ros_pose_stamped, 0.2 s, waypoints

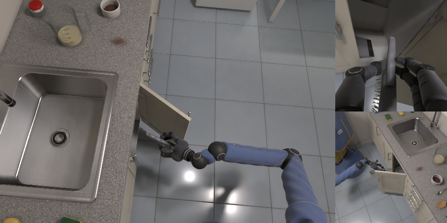R 731 -187 550, 79 15 -59, 38 -88 28, 17, tips 0 -22 176, 15 20 177, -15 14 178. Camera 460 68 1859, 27 -27 -92, -65 -76 3
pose: {position: {x: 0.7313, y: -0.1869, z: 0.5499}, orientation: {x: 0.859, y: 0.240, z: 0.451, w: 0.038}}
gripper: {position: 0.0170}
thumb: {thumb_x: 0.0000, thumb_y: -0.0225, thumb_z: 0.1762}
index: {index_x: 0.0152, index_y: 0.0198, index_z: 0.1768}
middle: {middle_x: -0.0152, middle_y: 0.0142, middle_z: 0.1780}

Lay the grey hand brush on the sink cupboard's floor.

pose: {position: {x: 0.7458, y: -0.1786, z: 0.5373}, orientation: {x: 0.857, y: 0.257, z: 0.446, w: 0.032}}
gripper: {position: 0.0023}
thumb: {thumb_x: 0.0000, thumb_y: -0.0025, thumb_z: 0.1678}
index: {index_x: 0.0152, index_y: 0.0068, index_z: 0.1727}
middle: {middle_x: -0.0152, middle_y: -0.0047, middle_z: 0.1691}
